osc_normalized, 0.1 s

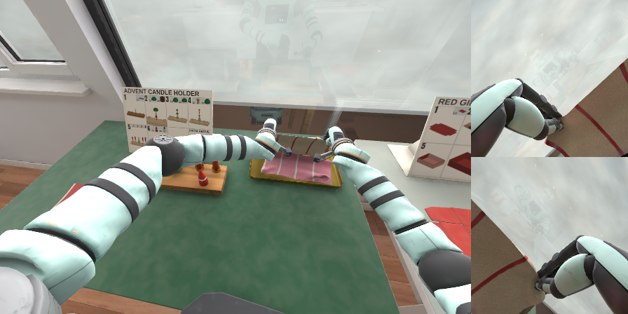R 746 -170 132, 62 4 -79, 79 5 62, 0, tips 12 27 105, 18 39 104, 4 40 106. L 733 47 143, 61 4 -79, -79 -5 -62, 0, tips 13 -30 104, 18 -39 104, 6 -39 104. Base. Head 15 38. Camera 156 22 588, 66 21 -72, 26 -97 -4

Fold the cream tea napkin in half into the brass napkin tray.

[0.000, 0.004, 0.029, -0.002, 0.018, -0.001, 1.00, 0.000, 0.000, 0.000, 0.000, 0.000, 0.000, 0.000, 0.000, 0.000, 0.002, 0.000, 0.031, 0.000, 0.000, 0.000, 1.00, 0.000, 0.000, 0.000, 0.000, 0.000, 0.000, 0.000, 0.000, 0.000, 0.000, 0.000, 0.000, 0.000, 0.000]
